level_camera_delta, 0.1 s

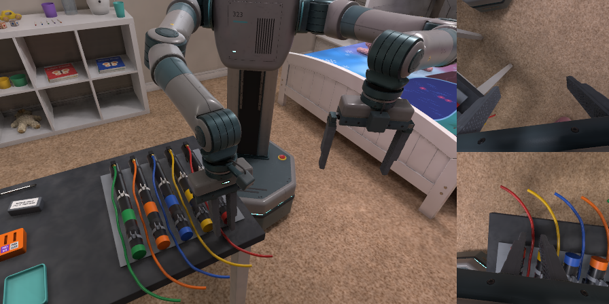R -3 567 427, 5 100 -9, -90 0 -44, 26. L 294 442 508, 0 100 0, 99 0 -13, 128. Camera 1325, 1 63 78, 100 -1 0

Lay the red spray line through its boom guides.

R500522500500500500500 L500500500500500500500
